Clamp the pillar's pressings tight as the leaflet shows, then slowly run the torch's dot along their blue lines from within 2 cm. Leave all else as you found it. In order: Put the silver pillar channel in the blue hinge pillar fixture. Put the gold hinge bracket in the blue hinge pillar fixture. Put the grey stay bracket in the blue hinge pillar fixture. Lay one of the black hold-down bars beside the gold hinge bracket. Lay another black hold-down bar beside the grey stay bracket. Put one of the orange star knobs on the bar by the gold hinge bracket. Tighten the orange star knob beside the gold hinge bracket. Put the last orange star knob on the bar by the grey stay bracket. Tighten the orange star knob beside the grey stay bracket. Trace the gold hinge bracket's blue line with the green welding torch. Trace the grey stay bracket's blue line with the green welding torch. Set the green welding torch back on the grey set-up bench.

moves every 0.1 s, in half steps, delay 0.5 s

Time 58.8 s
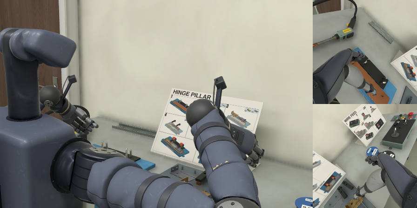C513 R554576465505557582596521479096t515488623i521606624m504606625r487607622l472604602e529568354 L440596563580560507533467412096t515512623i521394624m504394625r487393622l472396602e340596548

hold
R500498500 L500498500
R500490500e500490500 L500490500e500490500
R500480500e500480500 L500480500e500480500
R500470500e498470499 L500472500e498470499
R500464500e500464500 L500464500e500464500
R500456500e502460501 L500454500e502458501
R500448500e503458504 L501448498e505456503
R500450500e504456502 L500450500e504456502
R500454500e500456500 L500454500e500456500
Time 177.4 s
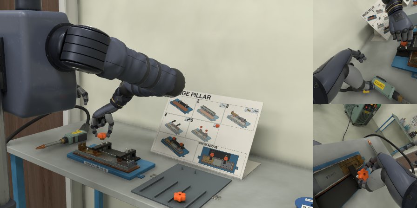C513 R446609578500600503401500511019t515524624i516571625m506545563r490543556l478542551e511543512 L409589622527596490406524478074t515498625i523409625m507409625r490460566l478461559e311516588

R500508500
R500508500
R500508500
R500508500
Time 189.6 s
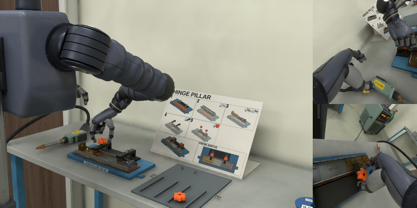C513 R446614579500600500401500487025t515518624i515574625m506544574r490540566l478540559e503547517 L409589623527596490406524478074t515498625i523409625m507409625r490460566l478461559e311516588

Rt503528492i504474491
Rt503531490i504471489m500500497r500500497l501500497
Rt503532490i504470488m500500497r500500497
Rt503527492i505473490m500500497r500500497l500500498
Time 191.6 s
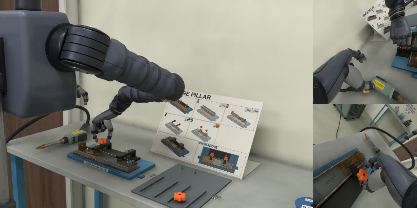C513 R446615579500600500407500536019t508523624i517567625m506545563r490543556l478542551e513545509 L409589622527596490406524478074t515498625i523409625m507409625r490460566l478461559e311516588

R495500493500518500500t515530490
R495500493498516499500
R496500495498520499500t519530489
R497500496498534499500t522530489
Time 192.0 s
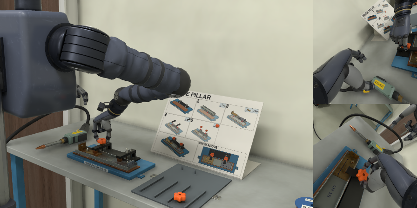C513 R446615579500600501423500564017t509524623i524567626m506545563r490543556l478542551e516541508 L409589623527596490406524478074t515498625i523409625m507409625r490460566l478461559e311516588

R497500496498544499500
R497500496500538500500
R497500496500528500500
R497500496498522499500e493516496
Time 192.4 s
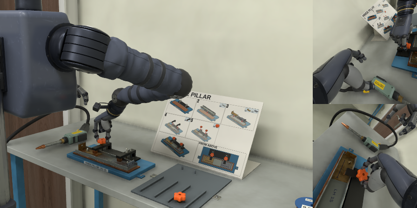C513 R446615579500600501432500573016t506525623i523567626m506545563r490543556l478542551e516543507 L409589622527596490406524478074t515498625i523409625m507409625r490460566l478461559e311516588

R498500499498520499500
R496500498498520499500
R497500496500522500500t523531489
R496500498500522500500
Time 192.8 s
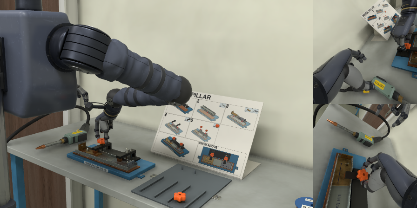C513 R446615579500600501452499588016t506525623i523567626m506545563r490543556l478542551e515549504 L409589622527596490406524478074t515498625i523409625m507409625r490460566l478461559e311516588

R498500499498522499500
R498500499498522499500
R498500499500522500500
R500500500500496500500
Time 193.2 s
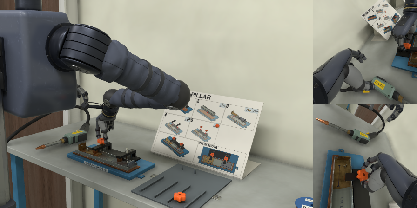C513 R446614579500600500464500593016t506525623i523567626m506545563r490543556l478542551e514552503 L409589623527596490406524478074t515498625i523409625m507409625r490460566l478461559e311516588

hold
hold
R498500499
hold
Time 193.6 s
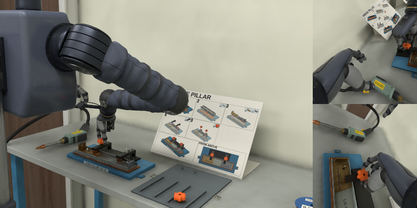C513 R446614579500600501477499597016t506525623i523567625m506545563r490543556l478542551e512555502 L409589623527596490406524478074t515498625i523409625m507409625r490460566l478461559e311516588

Rt513521495i496476491
Rt504505500i498495499
Rt501499500i501501500
Rt503498500i502503500
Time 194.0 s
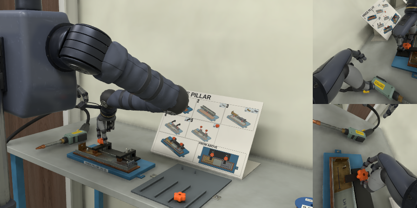C513 R446614579500600501472499596017t507524623i523567626m506545563r490543556l478542551e513554502 L409589622527596490406524478074t515498625i523409625m507409625r490460566l478461559e311516588

Rt503497500i502504500
Rt503494500i500505500m500500501r500499501l500500501
R500498500t506492500i497509500m500499505r500498503l500498504
Rt506495501i495506500m500498507r500497505l500499503
Rt506499501i494502500m500498508r500499506l501498505
